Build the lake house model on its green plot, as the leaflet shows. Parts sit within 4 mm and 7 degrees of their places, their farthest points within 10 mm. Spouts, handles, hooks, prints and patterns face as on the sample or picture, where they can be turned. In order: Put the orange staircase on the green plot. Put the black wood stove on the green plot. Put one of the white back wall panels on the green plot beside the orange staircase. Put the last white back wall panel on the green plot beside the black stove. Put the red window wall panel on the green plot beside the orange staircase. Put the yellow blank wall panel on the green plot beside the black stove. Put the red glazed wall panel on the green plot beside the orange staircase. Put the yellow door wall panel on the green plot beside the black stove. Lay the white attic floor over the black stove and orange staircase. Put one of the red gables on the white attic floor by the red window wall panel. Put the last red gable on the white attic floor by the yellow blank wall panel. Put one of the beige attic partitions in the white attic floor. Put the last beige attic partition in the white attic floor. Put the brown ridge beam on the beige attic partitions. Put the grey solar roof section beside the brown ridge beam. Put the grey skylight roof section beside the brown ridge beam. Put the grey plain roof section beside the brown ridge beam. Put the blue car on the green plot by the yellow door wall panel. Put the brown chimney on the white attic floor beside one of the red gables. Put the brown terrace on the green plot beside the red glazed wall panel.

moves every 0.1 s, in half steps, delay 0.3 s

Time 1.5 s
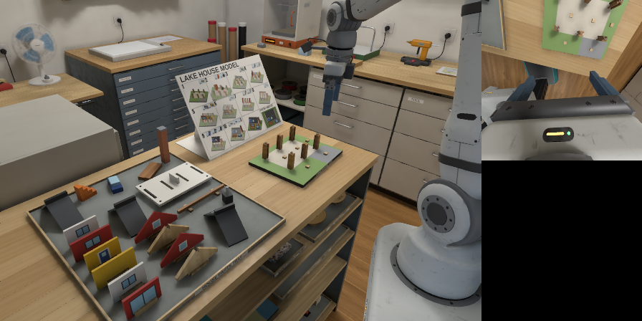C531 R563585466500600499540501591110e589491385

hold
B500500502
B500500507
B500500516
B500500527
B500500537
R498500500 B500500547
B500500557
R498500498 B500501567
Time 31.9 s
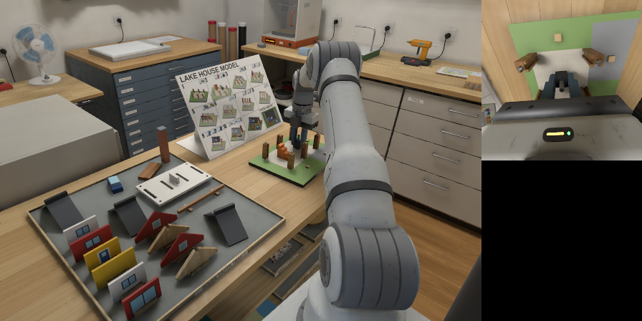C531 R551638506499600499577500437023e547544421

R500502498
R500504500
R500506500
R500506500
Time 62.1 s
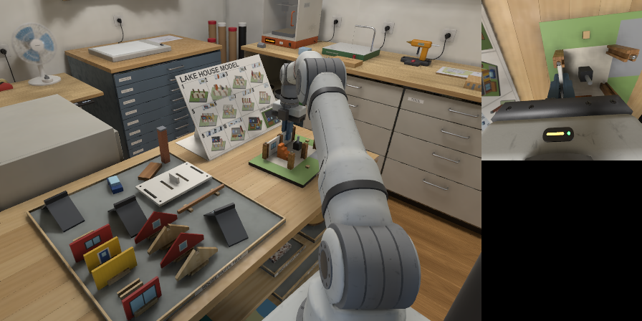C531 R541636514499600499577500436005e542554425

R500500500
R500498500500500500512
hold
hold
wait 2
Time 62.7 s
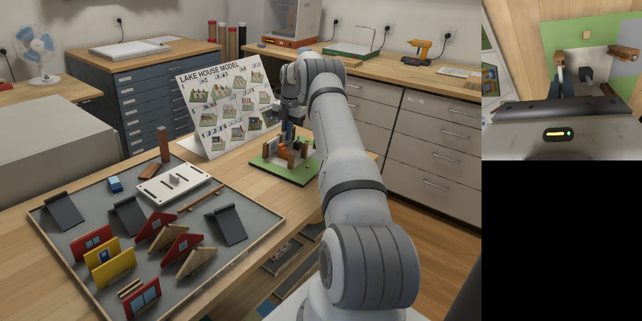C531 R541636514499600499577500436009e542553425

hold
hold
R500498498
R500480498
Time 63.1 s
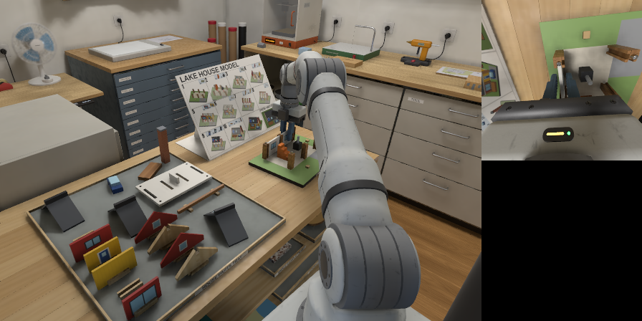C531 R541636514499600499577500436017e542553425

R500458498
R492436492
R479428479
R454442454
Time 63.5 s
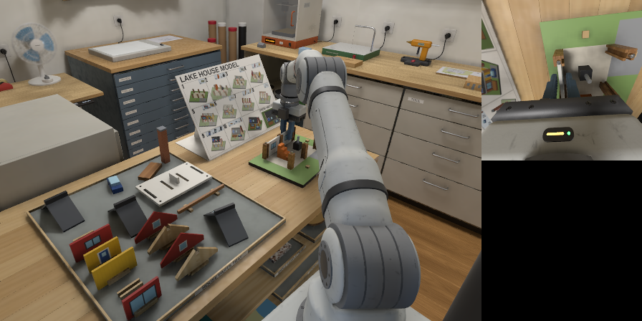C531 R541632514499600499577500436017e542552424

R433466431
R420484418
R418492416500502500503
R418496416
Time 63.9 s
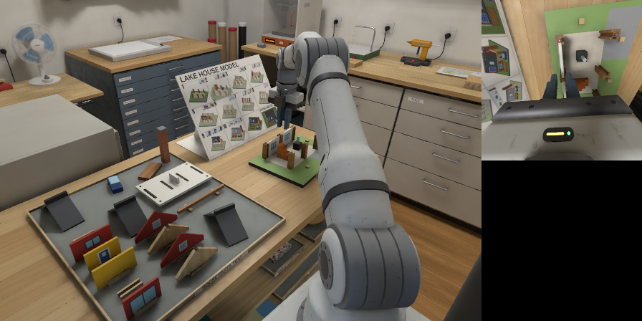C531 R533621506499600499577500436017e538537417

R418496416
R416496416
R416496416500502500500
R418496416
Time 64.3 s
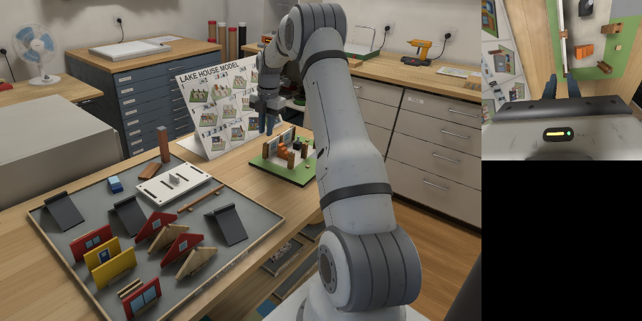C531 R516620489500600500576500435020e530523405

R418496416498502500500
R418496416
R418498416498502500503
R418496416
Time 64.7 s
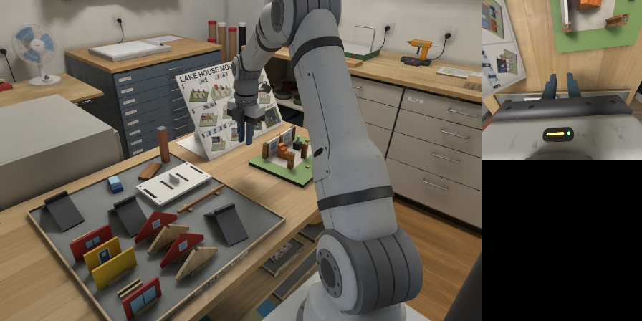C531 R500619471500600500576500435020e523514395

R418496416
R418496416
R418496416
R418496416500502502500
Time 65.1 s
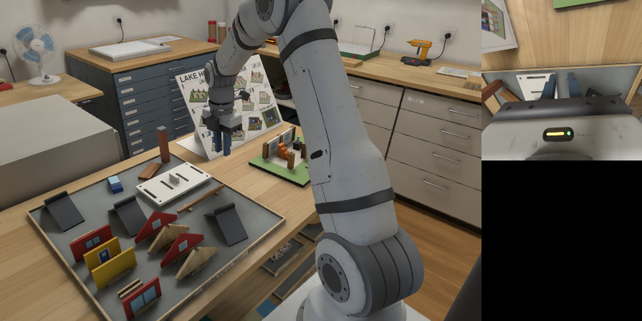C531 R483618454501600499575499434023e516509385

R418496416
R418496416
R418496416500502500503
R418498414
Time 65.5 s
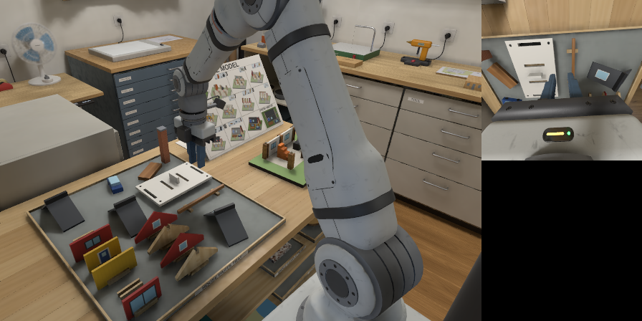C531 R466618437500600500574500433023e510506376

R418498414
R418496416
R418496416
R418496416
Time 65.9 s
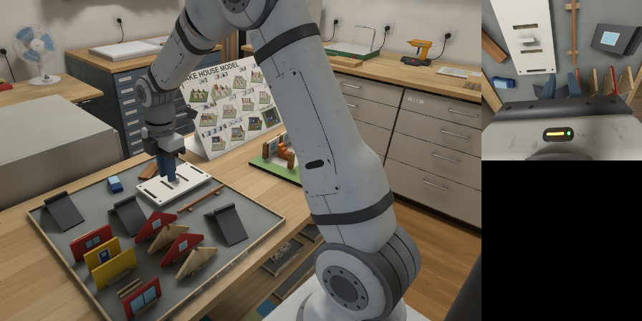C531 R451617422501600500574499433026e505505370

R418498416498502500500
R420504418
R422512420
R429530427500502502500
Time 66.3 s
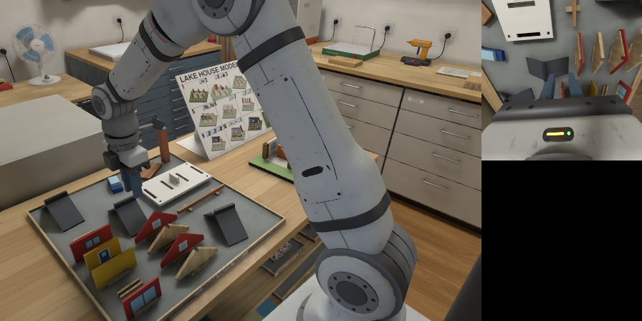C531 R432617403501600500573499432026e496506361

R441544439
R464546462
R483538483
R496522496
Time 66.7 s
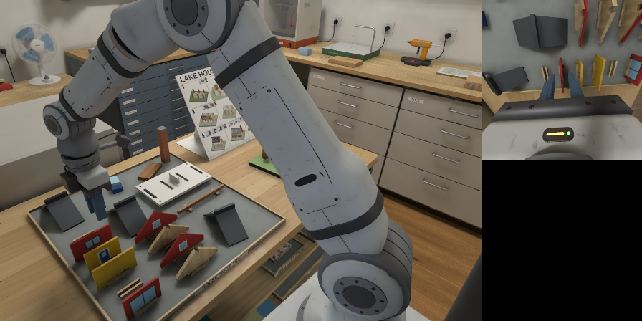C531 R418622389501600500573499431026e487510357

hold
hold
hold
R502512500
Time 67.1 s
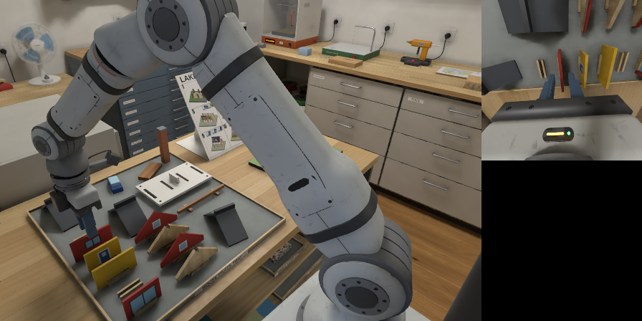C531 R416627386501600500573499431026e483513357

R500526502
R500540502
R500544502
R502538500
R500526500
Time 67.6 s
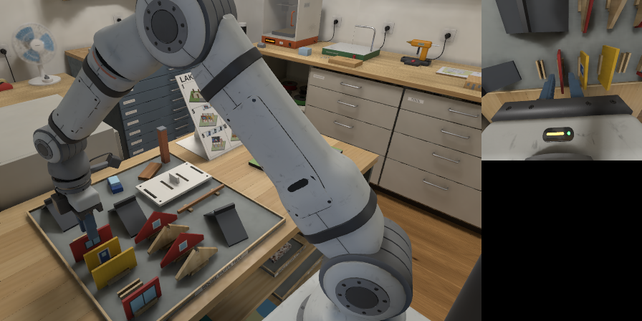C531 R416630386500600500573499431026e482514357

R500512500
hold
hold
R500500500500500500474
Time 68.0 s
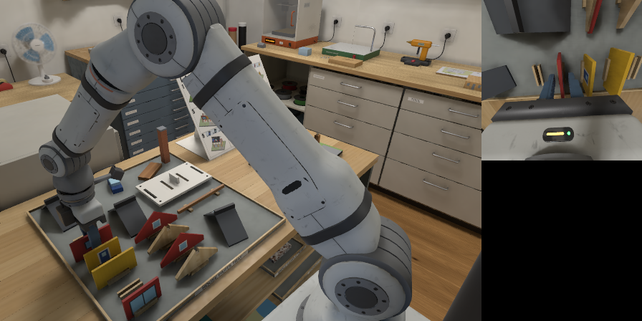C531 R416638387500600500573499431026e479517359

hold
hold
hold
hold
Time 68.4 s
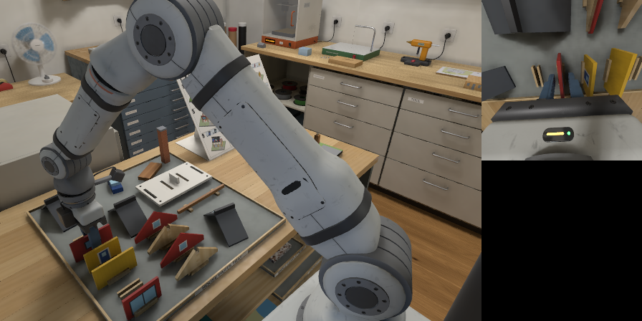C531 R416638387501600500573499431021e479517359

hold
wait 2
R500478498
R504456502500498500500
R521434523500490500500
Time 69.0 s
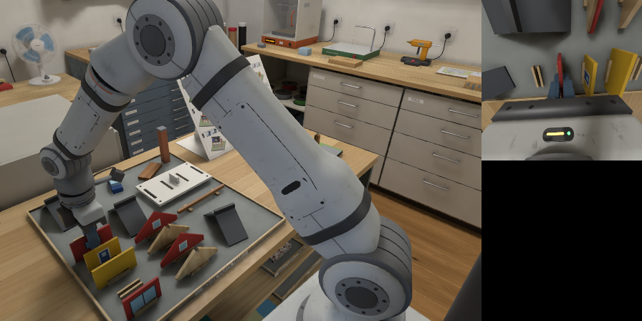C531 R416638387501600500573499431005e479517359

R540428548500480500500
R559438569500472500500
R571454577500468500500
R578466582500466498500
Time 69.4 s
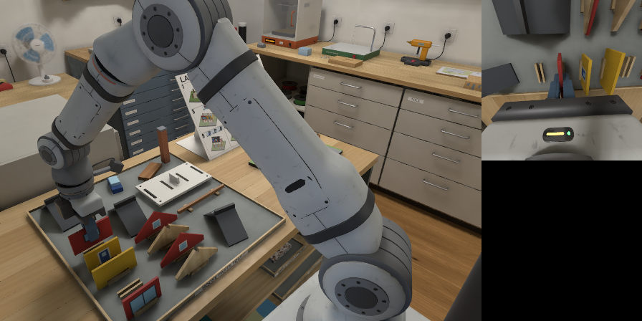C531 R417631388500600500574500433005e483514358

R580472584500464498500
R584476582502462500500
R587482578502462500500
R589484576502464500500
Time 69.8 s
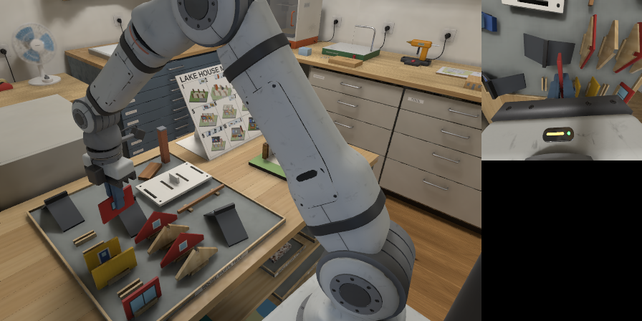C531 R430620403500600499587500451005e494507362

R591486576500464498500
R591488576500462498500
R591488576500462498500
R593492574500462500500
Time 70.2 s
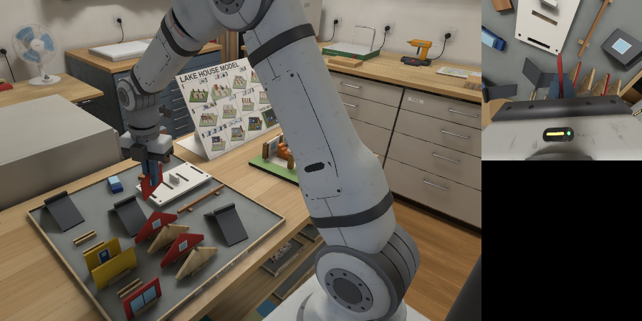C531 R450616421500600500598500478005e506504369

R593492572502464500500
R595494572502464498500
R593494572502462498500
R593496572500462498500
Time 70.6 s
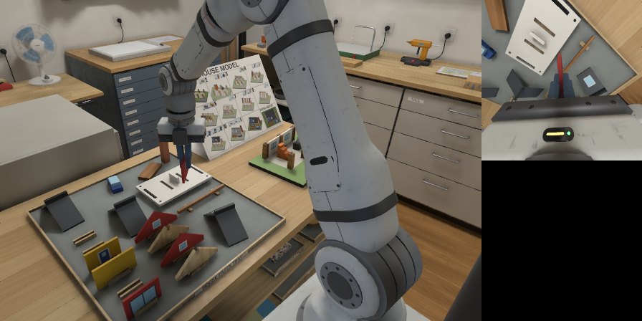C531 R469614436500600499600500504005e514503374

R595496570500462500500
R595496568500462500500
R595496570500462500500
R595498570500464498500
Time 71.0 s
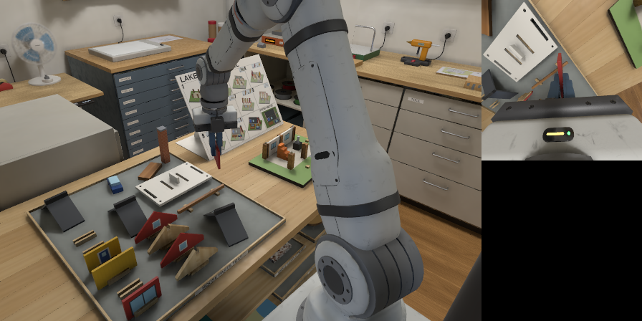C531 R488613451500600499595500530005e521505381

R597498571502464498500
R597500569502462498500
R595502566500462500500
R587514562500466500500
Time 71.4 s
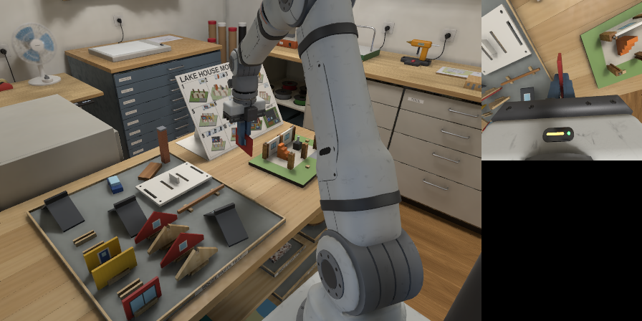C531 R507612465500600499584501554005e529508389

R578526556500470500500
R550534536502480498500
R523534517
R502520502
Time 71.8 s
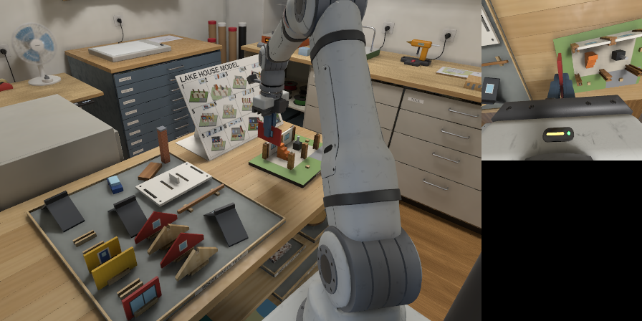C531 R526614478500600499568501573005e536514398

R498506498500500500500
hold
R500500500
R500502500
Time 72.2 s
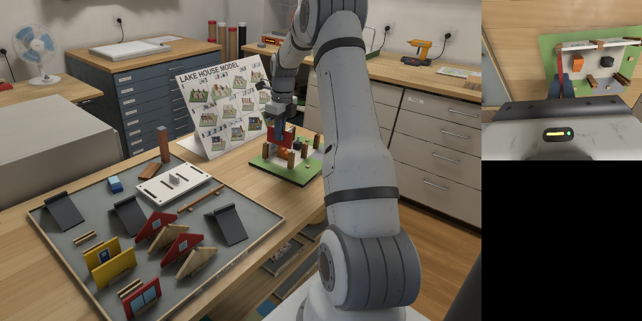C531 R530619482500600499563500577005e537517400

R502504498
R502508498
R502512498
R502512498
R502510500
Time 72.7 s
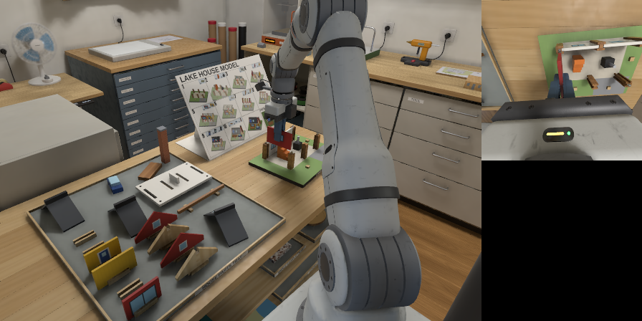C531 R531620481500600499563501577005e537517401

R502506500
R500504502
hold
R498504500
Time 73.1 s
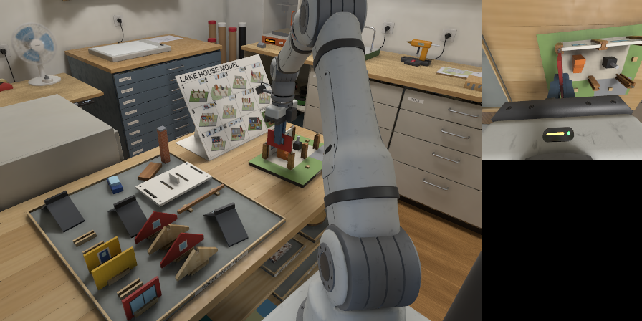C531 R531622481500600499563501577005e537518401

hold
R500502496
hold
R502504498
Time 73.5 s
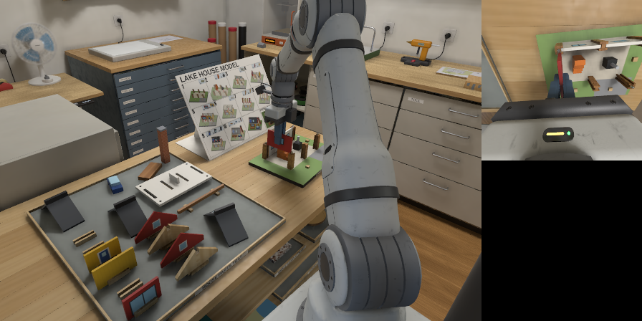C531 R531622482501600499563500577005e537518402

hold
R502506500
R500508500
R500512498
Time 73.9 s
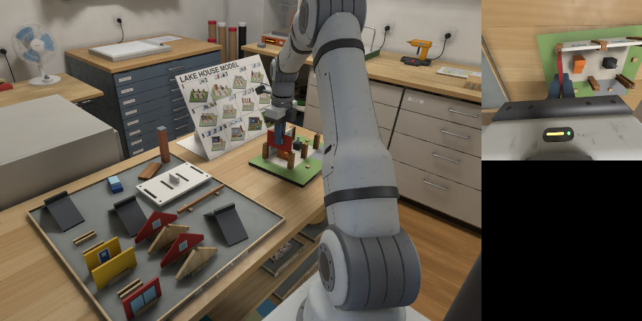C531 R531622481500600499563500577005e537518401

R500514498
R500500500
hold
hold
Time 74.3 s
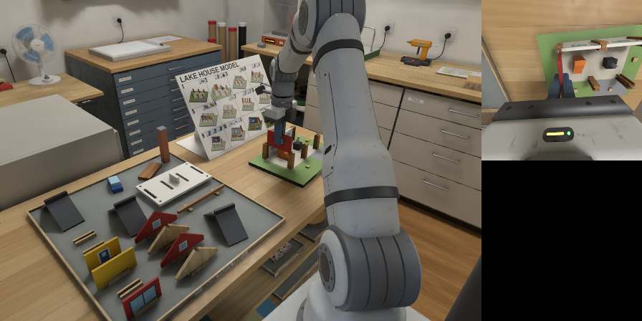C531 R531622482501600499563500577005e537518402

hold
hold
hold
R502492498
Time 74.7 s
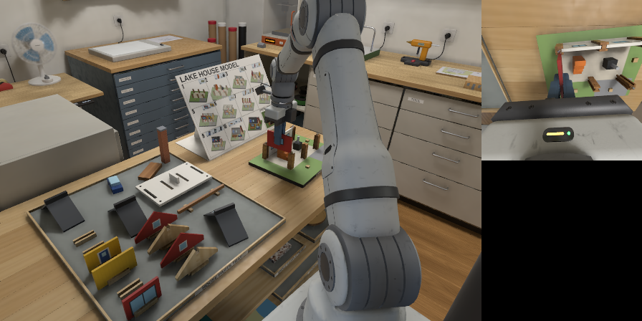C531 R531623482500600499563501577005e537518402

R500486498
R500482498502500502500
R500486500504500504500
R500492500
hold
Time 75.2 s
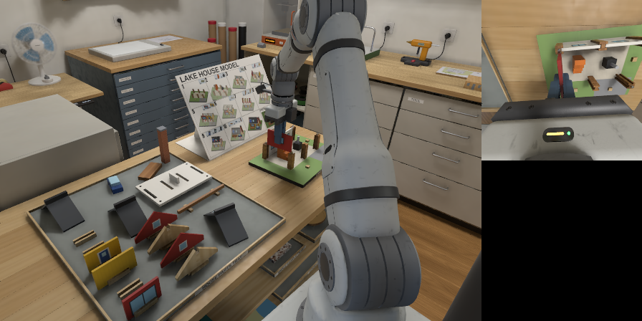C531 R531621481500600499563501577005e537517400

hold
hold
R500500500
R500504500
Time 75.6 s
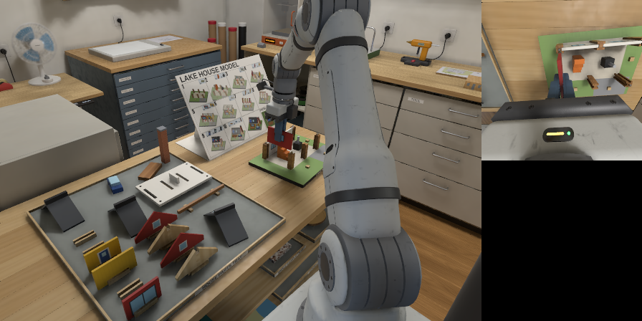C531 R531619481498600501563500577005e538516400

R500510500
R500512500
R500512500
R502510500
R500508500
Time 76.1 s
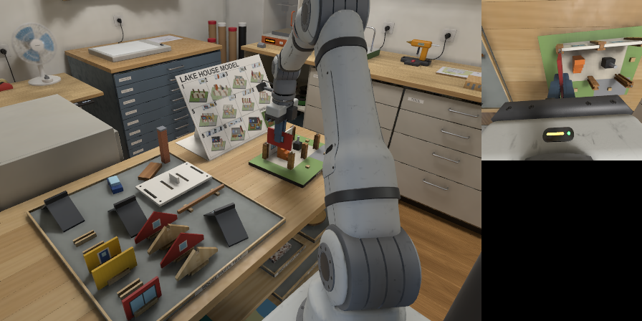C531 R531621481498600501563500577005e538517400

R500504502
R498502500
R498500500
R498500498
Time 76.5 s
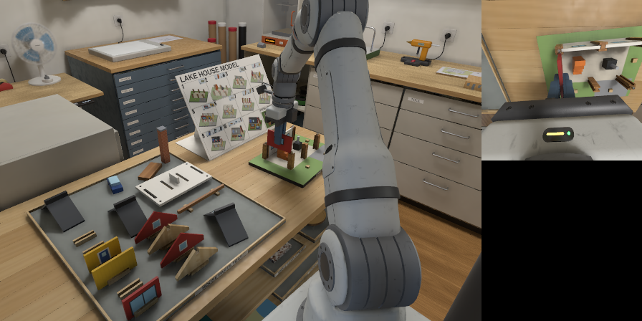C531 R531622482498600501563500577005e538517401

R500500498
R502500498
hold
R502502500
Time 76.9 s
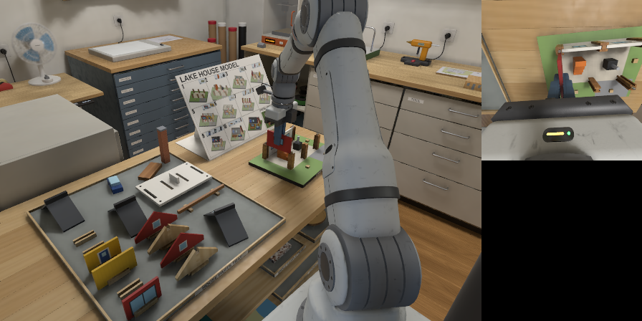C531 R530623481498600501564500577005e537517401

R500504500
R500506500
R500506500
R500506500
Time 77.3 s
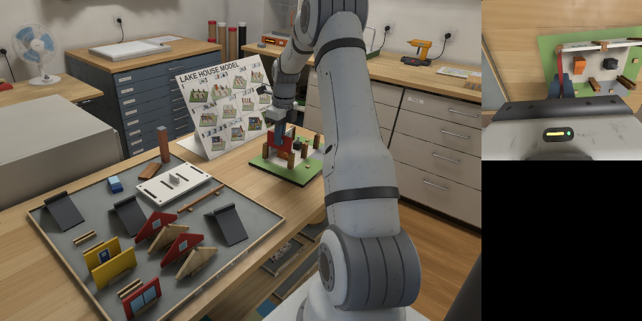C531 R531623481498600501563500577005e538517401

R500508500
R500510500
R500512500
R500512500
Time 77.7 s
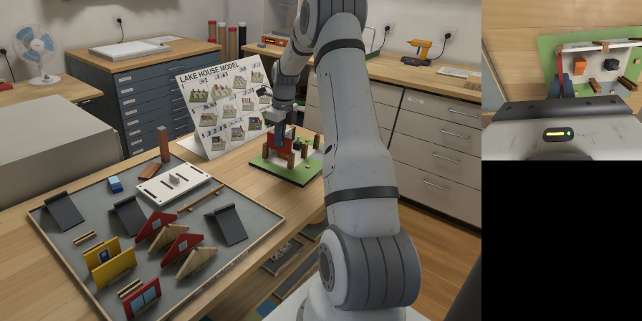C531 R530625481498600501563500577005e537518402

R500512500
R500510500
R500510500
R500510500
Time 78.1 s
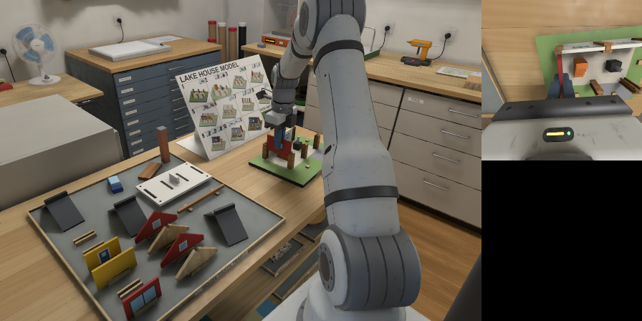C531 R530627481498600501563500577005e537519403

R500512500
R500512500
R500510500
R500510498
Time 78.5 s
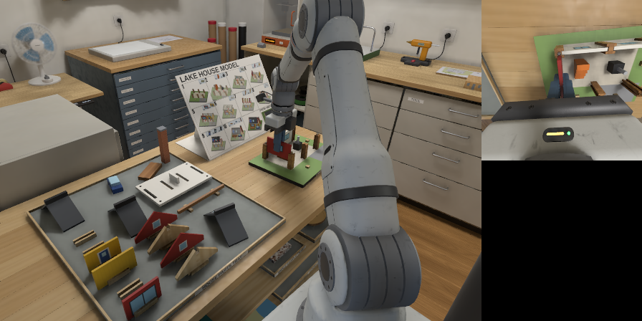C531 R530630482498600501563500577005e537520403

R500510498
R500512500
R500512500
R500512500
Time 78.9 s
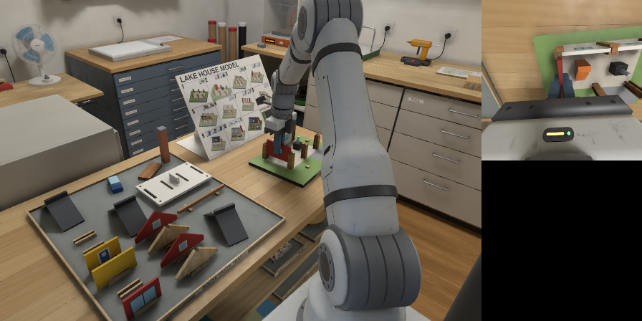C531 R530632481498600501564500577005e537521404

R500510500
R500510498
R500510500
R500510500
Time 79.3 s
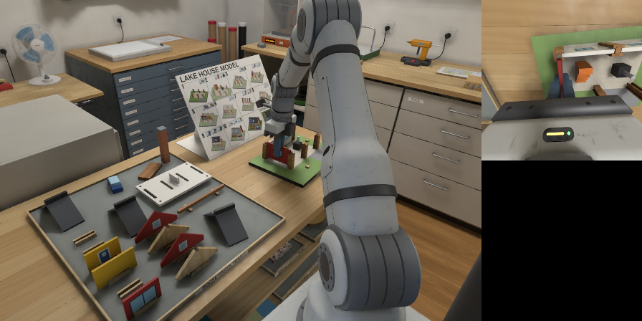C531 R530634481498600501563500577005e537522405

R500510500
hold
hold
hold
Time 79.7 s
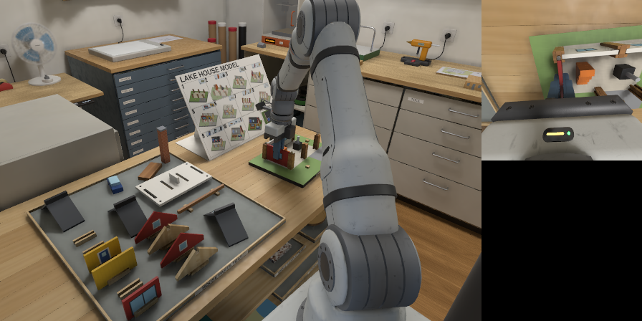C531 R530636481498600501563500577005e537523406

R500500500500500500512
hold
hold
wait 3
R500478498
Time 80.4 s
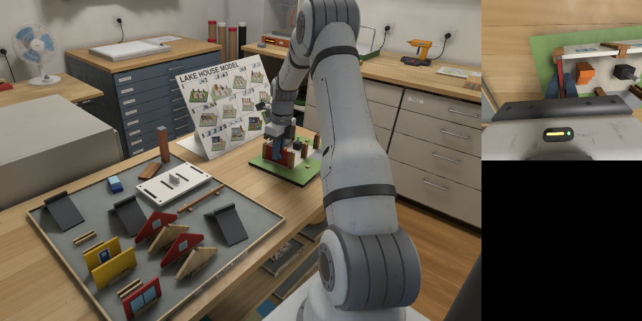C531 R530636481498600501563500577017e537523406

R500454498
R494428492500498500500
R485420481498492500500
R462430456498482500500
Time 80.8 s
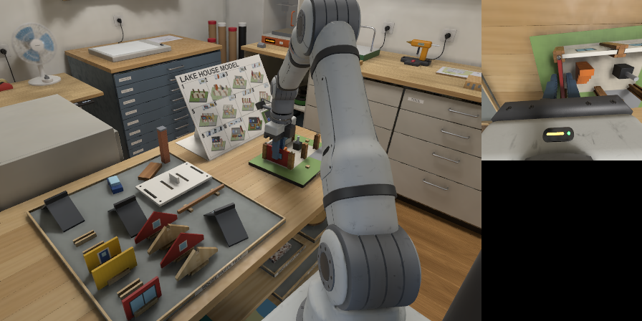C531 R530634481498600501563500577017e537522406

R439450429500474500500
R426472413500468500500
R422486408500466500503
R422498408498464500500
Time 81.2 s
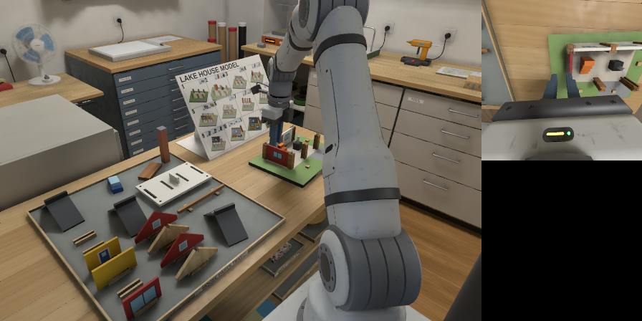C531 R525620475498600500557501582017e536514398

R422502408498464500500
R422504408500466500500
R422504408500466500500
R422504406498464500500
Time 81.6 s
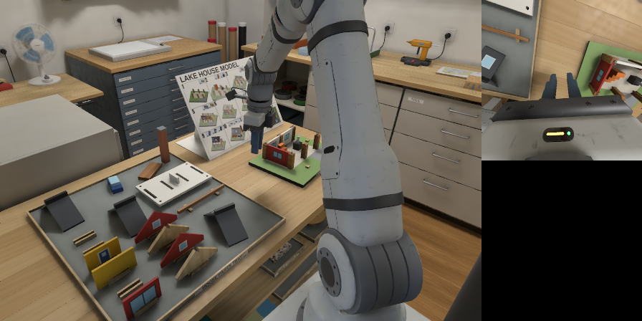C531 R508617455499600500532501595020e529504382

R422504408498464500500
R422502408500466500503
R422502408500466500500
R422502408500466500500
